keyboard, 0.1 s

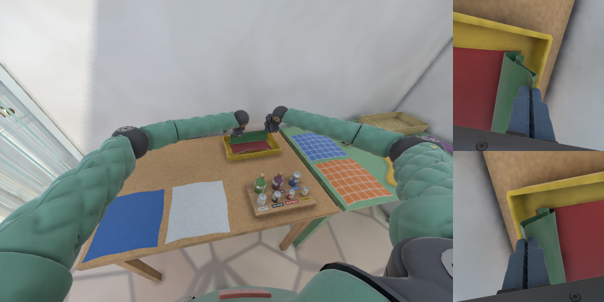R 269 583 843, -11 84 53, 17 54 -83, 2. L 50 582 797, -11 84 53, -17 -54 83, 2. Base. Head -12 42. Camera 694, 0 68 73, 100 0 0

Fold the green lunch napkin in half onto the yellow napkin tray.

R> d1 f5 s5 x2 L> d1 f4 s5 x2
